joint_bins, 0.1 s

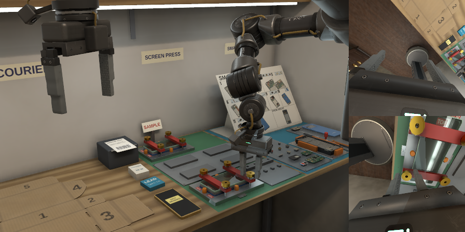R joints 87 18 -126 121 -59 -21 -76, 368 -167 907, 0 -1 -100, 99 -12 0, 35. L joints 137 38 -133 99 -75 33 141, 516 366 1259, 0 0 -100, 0 -100 0, 110. Torso joints 865. Base. Camera 133 802 1391, 43 -85 -29, -90 -44 -3

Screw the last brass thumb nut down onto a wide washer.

126 130 132 128 123 128 82 81 128 128 128 128 128 128 128 255 128 128 128 128
